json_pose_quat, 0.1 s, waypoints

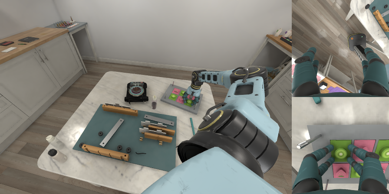R 308 -670 37, 0 0 -100, 95 31 0, 32, tips 19 -23 131, 19 25 131, -19 25 131, -19 -23 131. L 358 370 475, 0 0 -100, -19 -98 0, 112, tips 19 66 131, 19 -66 131, -19 -66 131, -19 66 131. Base. Head -43 46. Camera 112 -56 655, 51 -48 -71, -68 -73 0
{"right": {"position": [0.308, -0.670, 0.037], "rotation": [0.001, -0.589, -0.808, 0.001], "gripper": 0.032, "thumb": [0.019, -0.023, 0.131], "index": [0.019, 0.025, 0.131], "middle": [-0.019, 0.025, 0.131], "ring": [-0.019, -0.023, 0.131]}, "left": {"position": [0.358, 0.370, 0.475], "rotation": [0.001, -0.995, 0.095, -0.001], "gripper": 0.112, "thumb": [0.019, 0.066, 0.131], "index": [0.019, -0.066, 0.131], "middle": [-0.019, -0.066, 0.131], "ring": [-0.019, 0.066, 0.131]}, "base": [0.000, 0.000, 0.000], "head": [-0.750, 0.795]}

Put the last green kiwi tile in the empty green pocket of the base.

{"right": {"position": [0.308, -0.670, 0.038], "gripper": 0.039, "thumb": [0.019, -0.028, 0.131], "index": [0.019, 0.028, 0.131], "middle": [-0.019, 0.028, 0.131], "ring": [-0.019, -0.028, 0.131]}, "left": {"rotation": [0.001, -0.996, 0.088, -0.001]}, "base": [0.001, 0.000, 0.000], "head": [-0.745, 0.794]}
